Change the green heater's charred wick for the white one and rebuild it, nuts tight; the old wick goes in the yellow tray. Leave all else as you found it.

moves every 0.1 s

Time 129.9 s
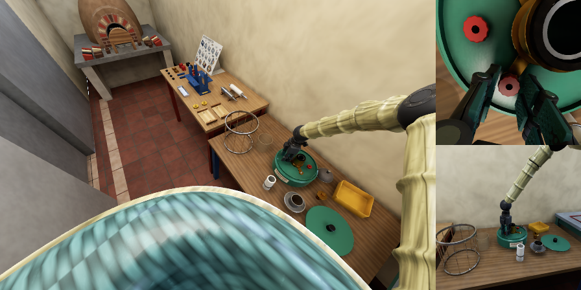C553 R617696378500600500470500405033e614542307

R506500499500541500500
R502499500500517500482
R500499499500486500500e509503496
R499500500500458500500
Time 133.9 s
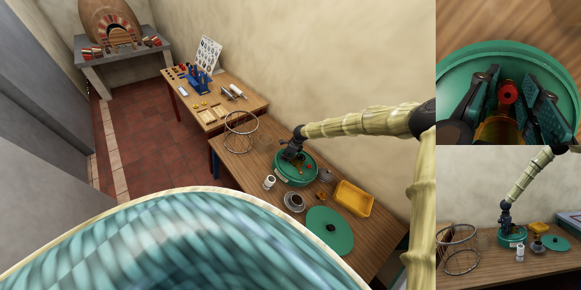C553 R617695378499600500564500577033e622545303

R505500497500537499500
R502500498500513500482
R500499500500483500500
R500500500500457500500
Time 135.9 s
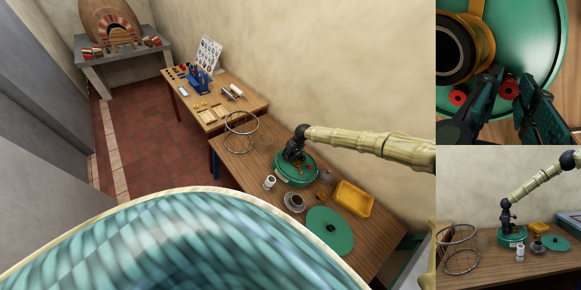C553 R618694378500600500400500496025e645566285

hold
R498492498500506500500e513516486
R497485496500515500500
R497489491500530500500e495473505
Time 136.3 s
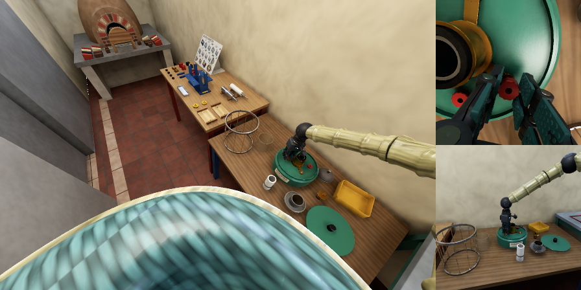C553 R618690376500600500400500507025e648567281

R494494489500543500500e475444524
R492499487499549500500e461438532
R495500485499552500500e460447528
R500498484499553500500e470463518
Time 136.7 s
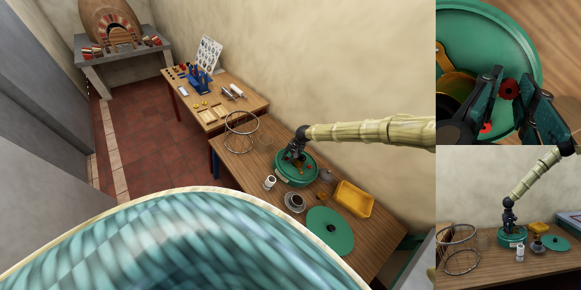C553 R616690371500600501429499571025e635544292

R503499482499554500500e479474511
R504500484499554500500e481478509
R503500485499555500500e480481510
R504500485499555499500e478481510
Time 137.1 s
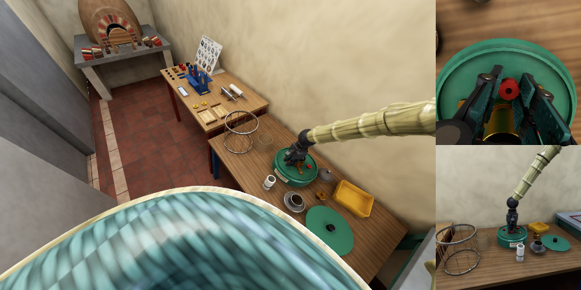C553 R617690364499600500505500600025e625534297

R507500485499554499500
R506506489500541500500
R503514494500523500500
R501518498500510500500
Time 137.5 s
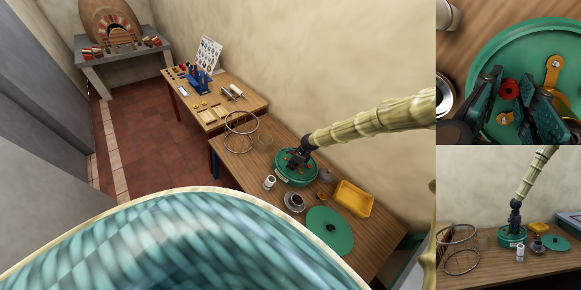C553 R619693360500600500561500579025e619531301

R500516500
R499511499
hold
hold
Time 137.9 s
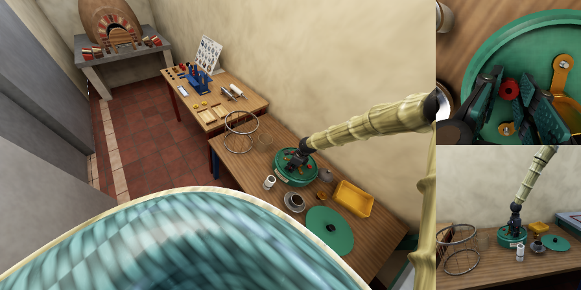C553 R619697359500600500563500578025e618535302

R500500500500500500510
hold
hold
hold
hold
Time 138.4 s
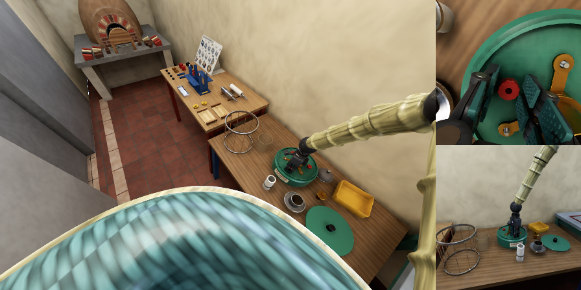C553 R619698359500600500563500578035e618535302

R500493500
R500484500
R500475500
R499470500
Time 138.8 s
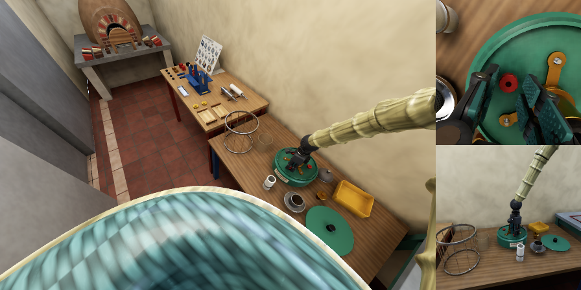C553 R619691359500600500563500578035e618529300

R500467501
R500468500499500500503
R502466501499505500500
R503466502500511500507
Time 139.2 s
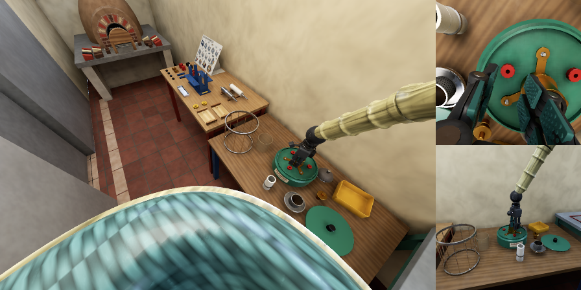C553 R619677360500600500565500576038e617518296

R506476504500521500500
R509491506500531500507
R510501507499536500500
R511504508499537500506
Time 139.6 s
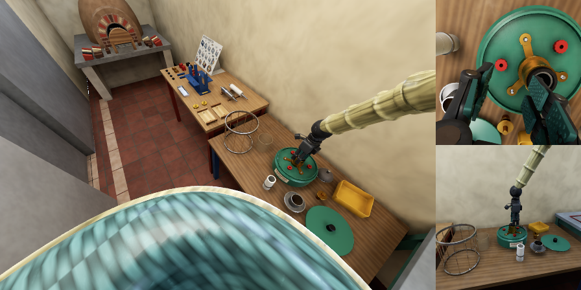C553 R623671362500600500591500542050e613513296

R511504508500537500500
R510503506500537500506
R511503506500537499500
R510503507500537499506
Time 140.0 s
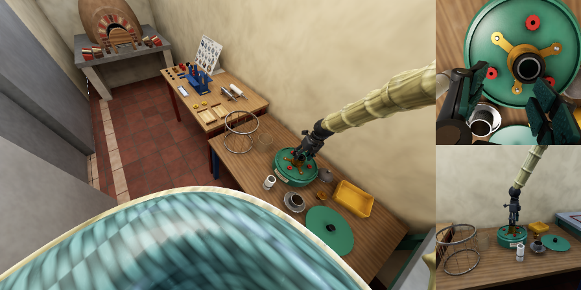C553 R628672365500600500599500486063e606515301

R510503508500537500500
R510503507500537500505
R511503506500535499500
R509503506500532499500
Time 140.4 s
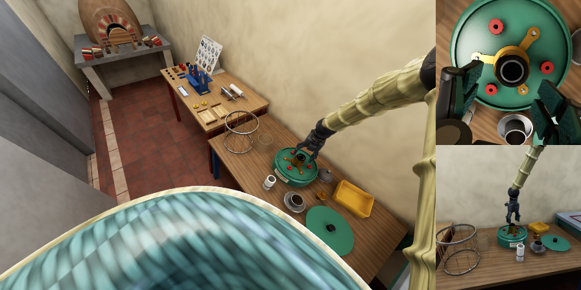C553 R632674368500600500576500435075e600519306

R507502506500525500500
R504501503500517500500
R503500501501509499500
R501500501501503499503
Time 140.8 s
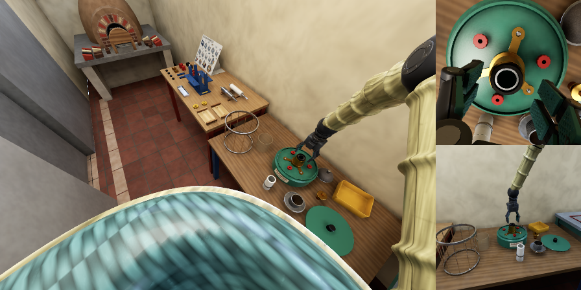C553 R634674370500600500555500417075e597520308

R500500500500500500503
hold
hold
hold
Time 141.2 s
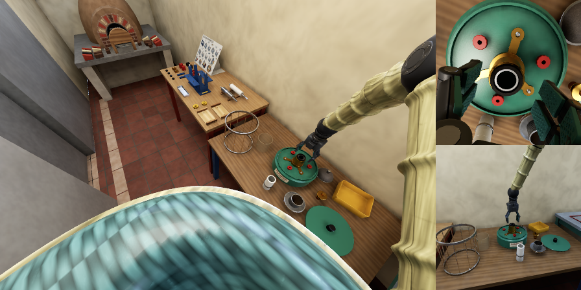C553 R635675370500600500555500417078e597521308

R498507500500500500494
R497515501500500500493
R498522501
R499525500
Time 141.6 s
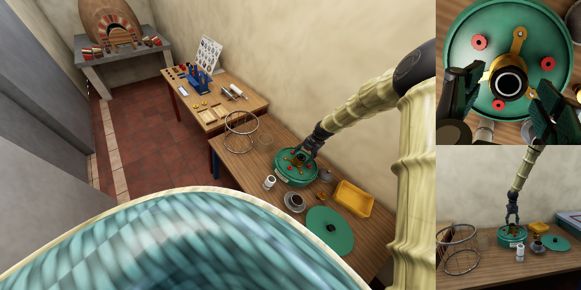C553 R634680370500600500555500417071e598525310

R499526500
R500523500
R500517500
R499512500
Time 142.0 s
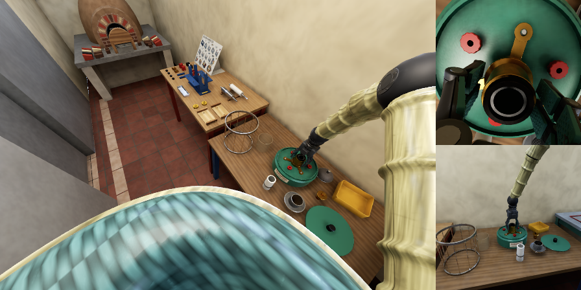C553 R634690370500600500555500417071e599533312

R500505500
hold
hold
R499500500500500500475
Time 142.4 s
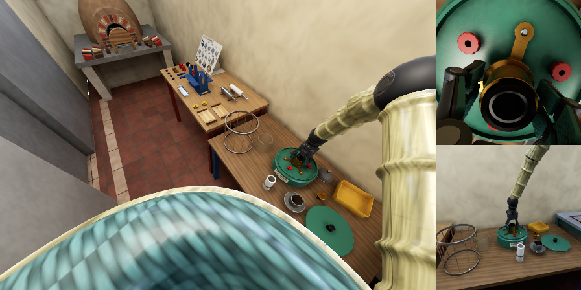C553 R634692370500600500555500417071e600535312

hold
hold
hold
hold
hold
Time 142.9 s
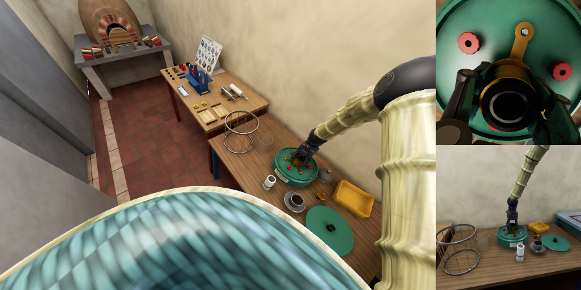C553 R634692370500600500555500417055e599535312

R500489500
R500479500
R500469500
R500466499
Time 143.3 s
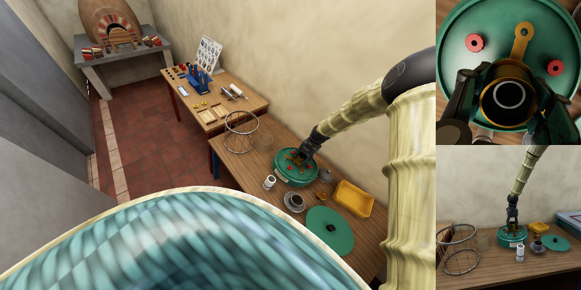C553 R634684370500600500555500417055e598528311

R501465500
R500466500e498474490
R495465501e501473487
R487466502e498473488
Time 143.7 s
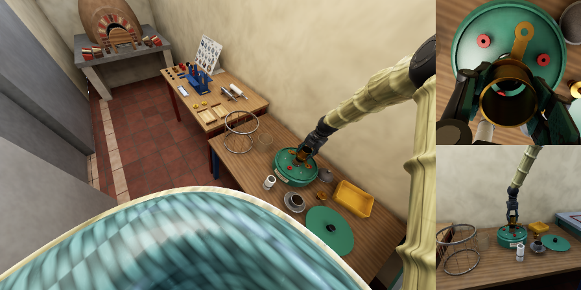C553 R633669370500600500555500417055e597516306

R471480504e491482495
R456496507e489492501
R448507509e492500503
R448508510e495503504
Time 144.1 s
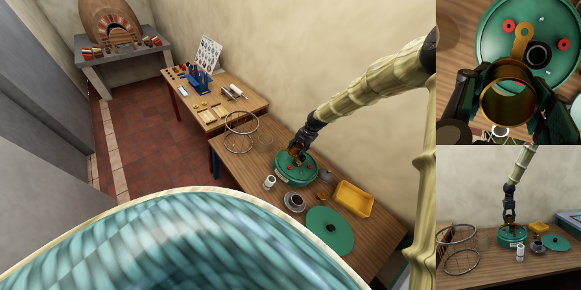C553 R616665373500600500555500417055e593511305

R447509508e495505505
R448509508e495507506
R449514508e497513508
R451519508e498518509
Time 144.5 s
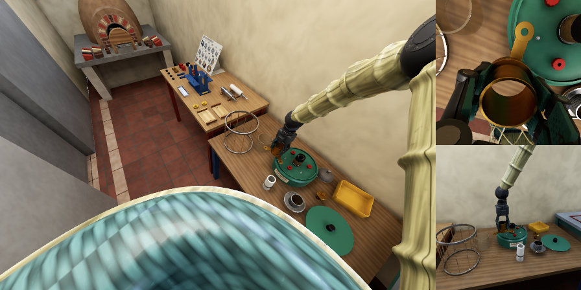C553 R593671377500600500555500417055e590515309

R456527507e500525511
R462534506e503534513
R469541505e508541513
R476546504e512547511
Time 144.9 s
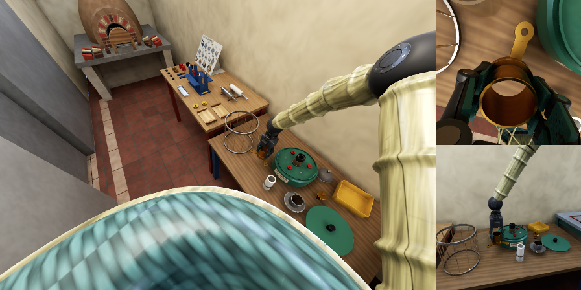C553 R576685380500600499555499417055e591529314

R485550502e518552508
R492550500e522555504
R498543500e521548500
R500535500e518541498
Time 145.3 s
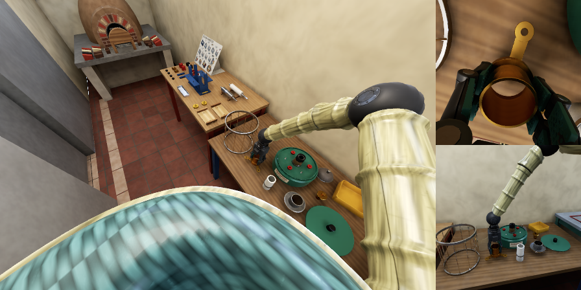C553 R572706380500600500555500417055e599552316

R501525499e511530499
R500517499
R500507500
hold
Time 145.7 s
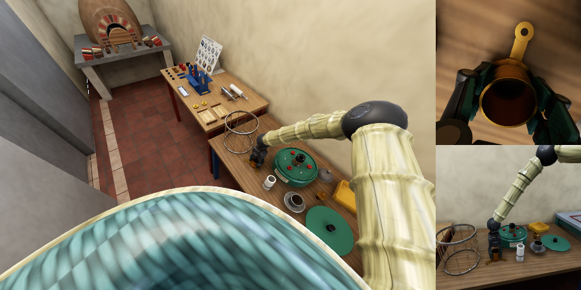C553 R572715381500600500555500417055e602561316

hold
R501500499500500500516
hold
R500500500
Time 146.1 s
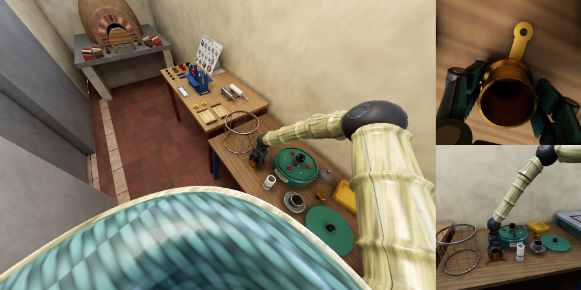C553 R572715380500600500555500417071e602561316

hold
R500498500
R500490500
R500481500
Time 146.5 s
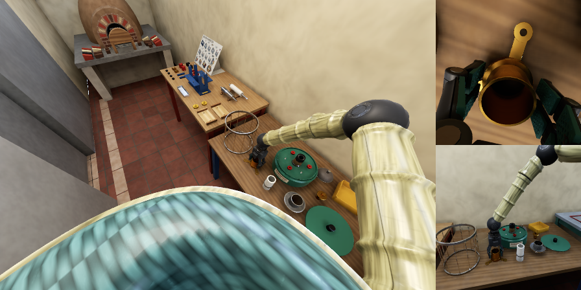C553 R572713380500600500555500417071e602559316

R500474499
R500468500e507474493
R502463500
R506460499500499500500
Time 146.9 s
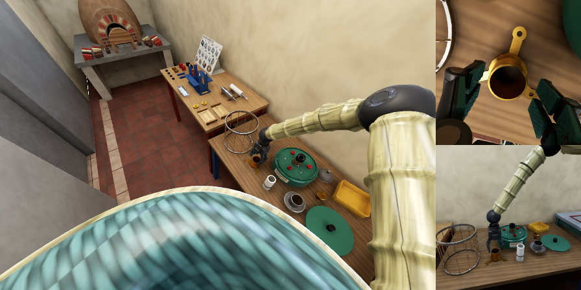C553 R572699380500600500555500417071e604548313

R515459497500497500500
R524460496499495500500e524474481
R534469495499493501500e533484477
R543478493500492501500e535490476
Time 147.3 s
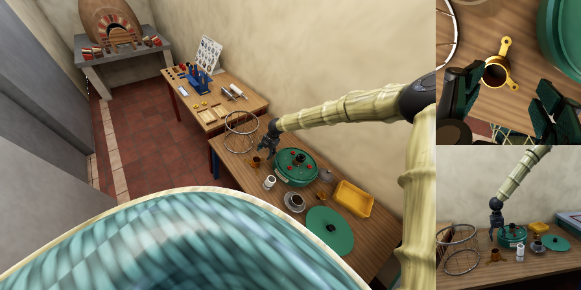C553 R583683379500600500561500421071e613535306

R547486492500491500500e535496476
R549489492500491500500e534499476
R549491492500491500500e532502477
R549492492499491500500e531504476
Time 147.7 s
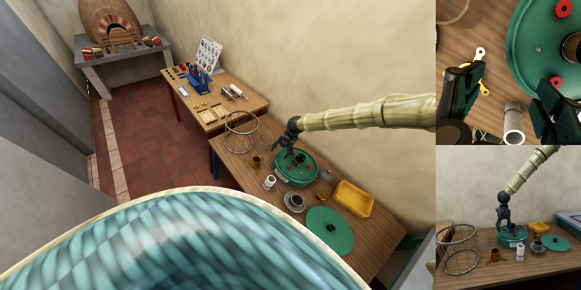C553 R604677375500600500571501430071e628534295

R549492493500491500500e529504476
R547492493500491500500e526504477
R544491493500491499500e523503478
R539492493500492499500
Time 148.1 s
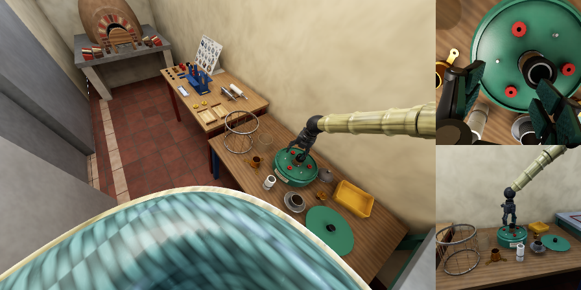C553 R624674372500600500581500441071e640536284

R530494496500494500500
R520496497500496500500
R509498499
R503499500
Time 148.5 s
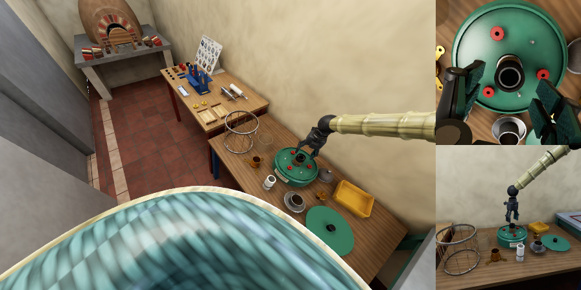C553 R634672370500600500584501446071e644536279

hold
R499500500
hold
hold
R500507500500500500496
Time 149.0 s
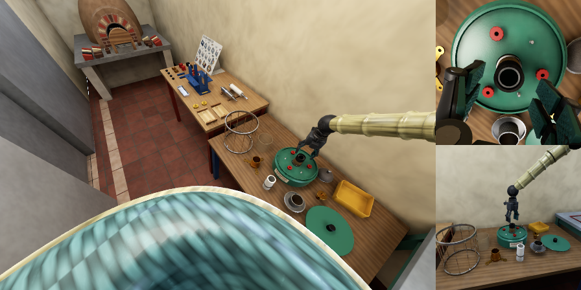C553 R634672370500600500584500446071e644536280

R500515499500500500494
R500523499e500516506
R500526499e500519507
R499526499e500519506
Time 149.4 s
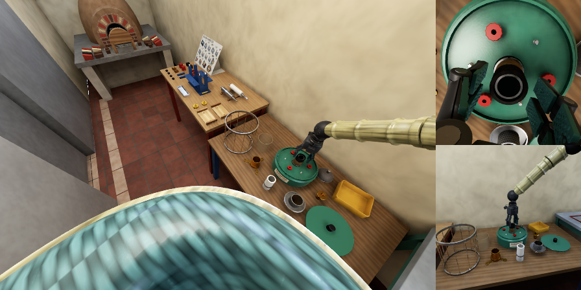C553 R634682370500600500584500446065e644543282

R499522500e499516506
R499518500e498513506
R500513500e498508504
Re500506502
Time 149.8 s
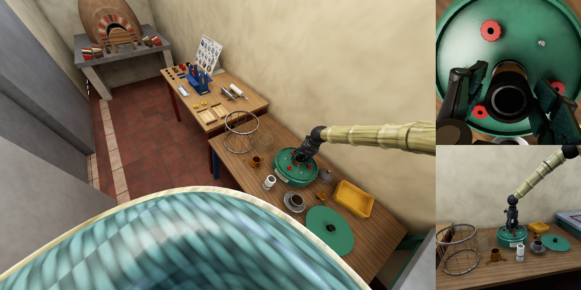C553 R634690370500600500584500446065e644549284

hold
R500499500
R499500500500500500473
hold
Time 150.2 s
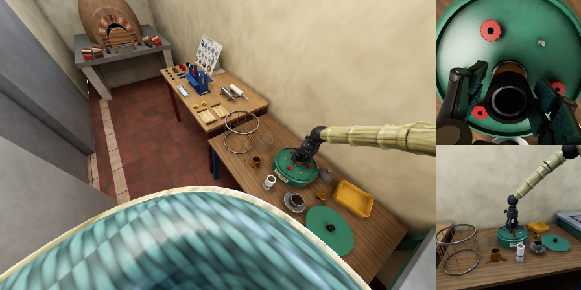C553 R634690370500600500584500446060e644549284

hold
hold
hold
R500499500
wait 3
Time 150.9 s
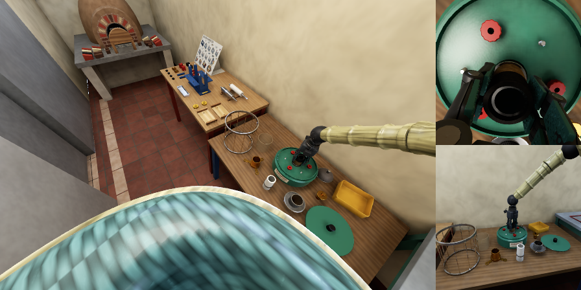C553 R634690370500600500584500446047e644549284

R500489500
R500479500
R500471500
R499468499e502478491
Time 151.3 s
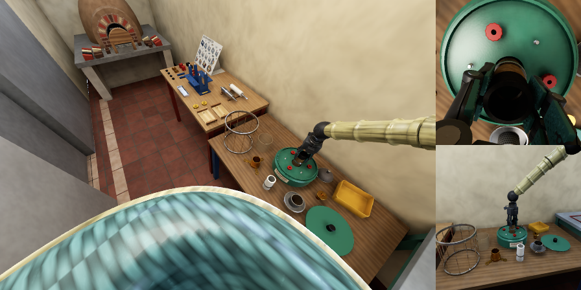C553 R634680370500600500584500446047e644543282

R500466500e502479491
R500467500e502479490
R500466500e501480491
R500466500e501480490
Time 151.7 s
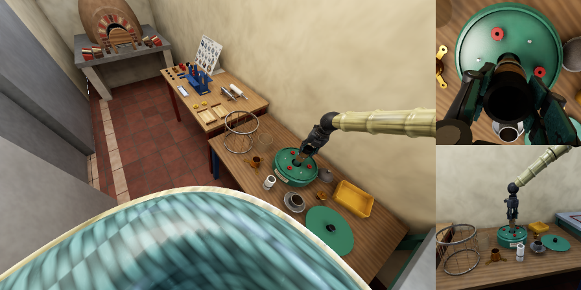C553 R634665370500600500584500446047e645533278

R501466499e501480489
R506467497e502480487
R519480487e510488481
R532497477e518499476
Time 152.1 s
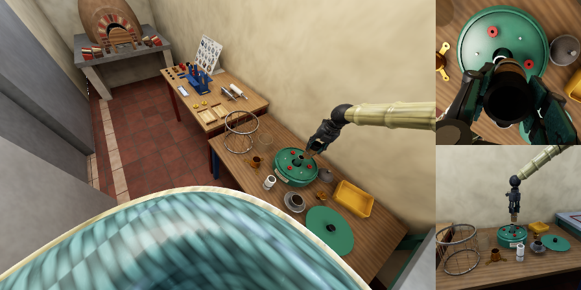C553 R640655366500600500584500446047e647526272

R541510472500500500500e521506474
R542517471e520510476
R541519471e519511476
R540518472e518512477
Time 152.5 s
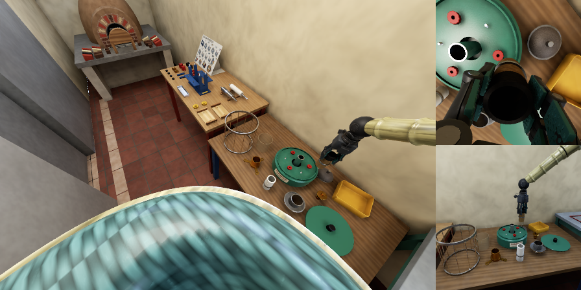C553 R658662353500600500584501446047e655529260

R540518472e517513477
R541517471e517514476
R541517472e516514476
R541518471e515515477
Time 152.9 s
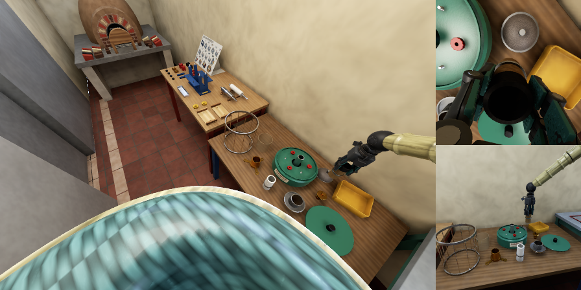C553 R676670340499600500584500446047e663536250

R540518471e513514478
R540517472e512515479
R541518472e512517478
R539518472e511518479
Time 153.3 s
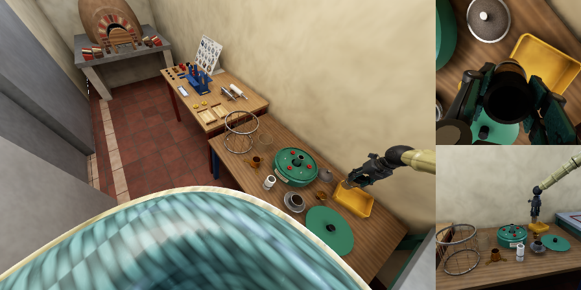C553 R694678328500600500584500446047e669543240

R538516473e510518481
R534514476e508516484
R526510483e505511489
R517508488e503508493
